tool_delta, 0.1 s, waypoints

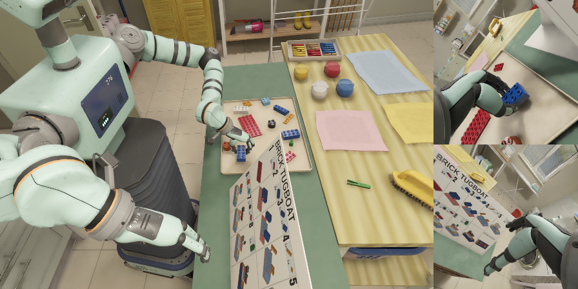R -111 396 148, 0 100 0, 98 1 -22, 81, tips 13 -10 103, 18 89 104, 3 90 105. L 12 705 597, 0 100 0, -100 0 7, 27, tips 13 -19 104, 17 -58 105, 3 -59 105. Base. Camera 748, -8 74 67, 99 11 0

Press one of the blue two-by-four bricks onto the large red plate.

R500500499499500500500 L456498494500500490486t502483496i500511498m500504498 B500500499
